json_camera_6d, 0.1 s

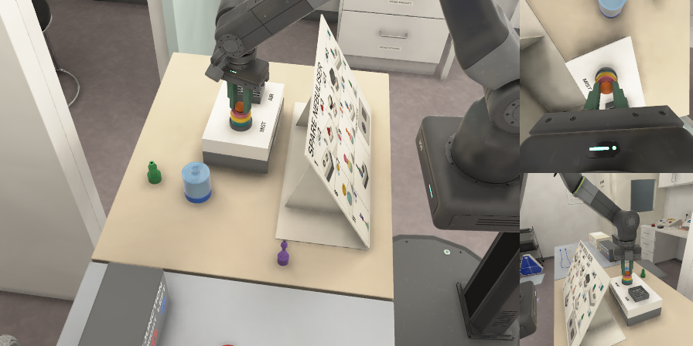R -42 -147 1163, -1 65 76, -89 -35 28, 22. Base. Camera 1737, 1 -65 -76
{"arm": {"position": [-0.042, -0.147, 1.163], "rotation": [-0.452, 0.674, -0.584, -0.892, -0.353, 0.284], "gripper": 0.022}, "base": [0.000, 0.000, 0.000]}

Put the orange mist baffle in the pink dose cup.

{"arm": {"position": [-0.042, -0.147, 1.163], "rotation": [-0.452, 0.673, -0.585, -0.892, -0.353, 0.283], "gripper": 0.035}, "base": [0.000, 0.000, 0.000]}
